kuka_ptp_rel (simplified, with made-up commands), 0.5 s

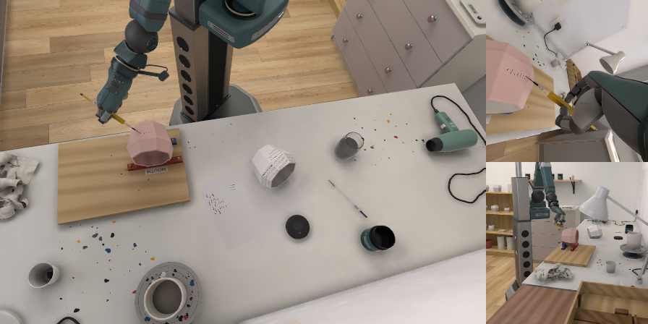R joints 93 24 123 -19 -25, 32 -556 186, -27 -28 -92, 29 -94 20, 3, tips 18 31 106, 19 55 108, 6 42 69. Torso joints 609. Base. Camera 515 -713 891, -15 37 -91, 78 61 12

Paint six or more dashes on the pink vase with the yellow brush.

PTP_REL {A1 0.76, A2 -0.69, A3 0.39, A4 0.29, A5 -0.16}
GRIP(1.4)
